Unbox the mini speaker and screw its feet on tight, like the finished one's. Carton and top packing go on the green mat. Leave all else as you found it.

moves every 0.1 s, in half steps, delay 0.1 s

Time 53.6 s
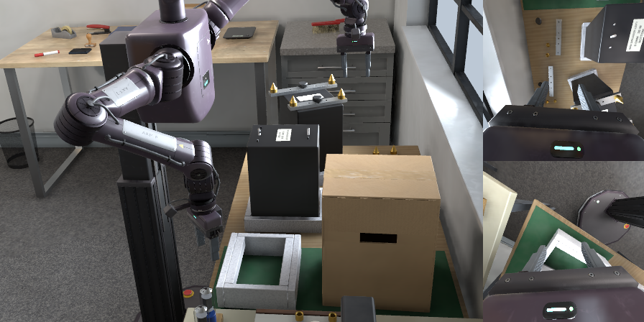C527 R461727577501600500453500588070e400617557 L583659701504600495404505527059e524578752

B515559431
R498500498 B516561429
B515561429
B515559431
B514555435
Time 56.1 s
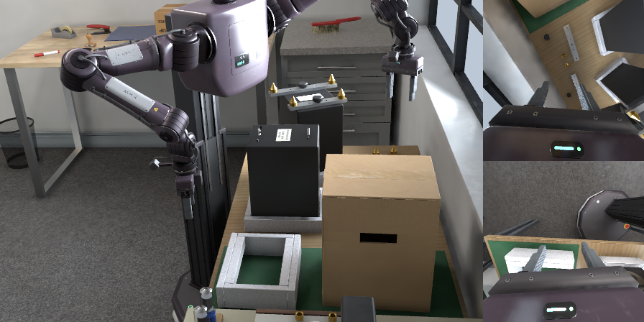C527 R447727625501600500499500600070e384617631 L609675677500600500417500556059e585586746

L476582491500474500500e514540478
L478582491499474498500e515546480
L477584489499478498500e517560481
L478584491500482500500e517568479
L480582490498484501500e509556478
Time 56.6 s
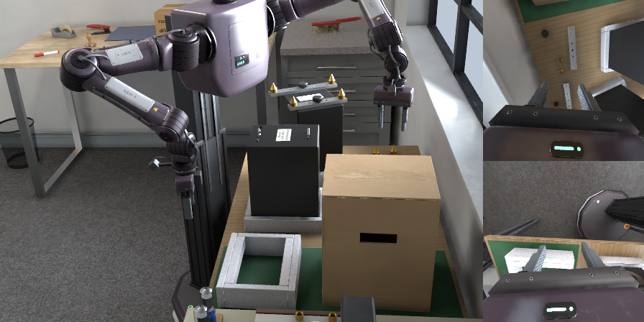C527 R447727625501600500499500600070e384617631 L602698674500600500406500535059e589601740

L480582490498488501500
L478582491500490500500
L477582489500492500500
L477584489499494498500
L479586488499494498500
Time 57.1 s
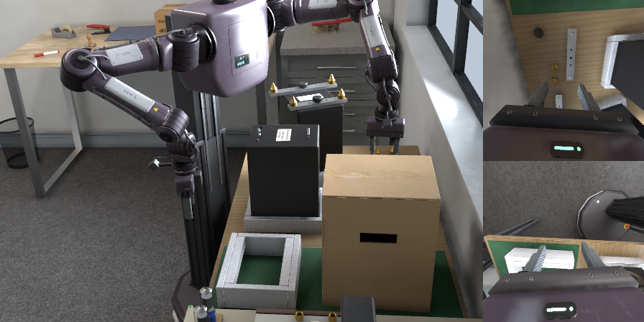C527 R447727625501600500499500600070e384617631 L596722670500600501403500525059e589615732

L478590486498496501500e486560462
L476592487498496501500e481560460
L477588489e477560462
L480580490499498498500
L483568493499498498500
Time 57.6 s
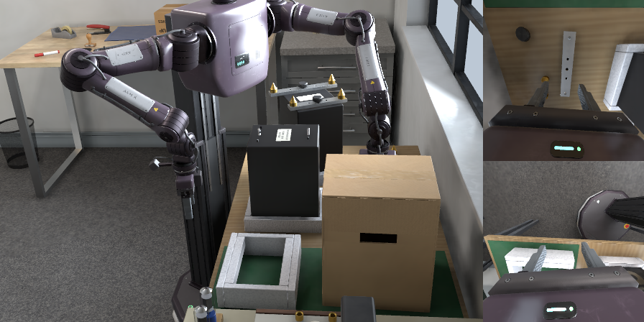C527 R447727625501600500499500600070e384617631 L590747666500600500402500522059e583631723

L489556496
L493542499498498501500e483542488
L494528501e488536494
L498516501
L501508502
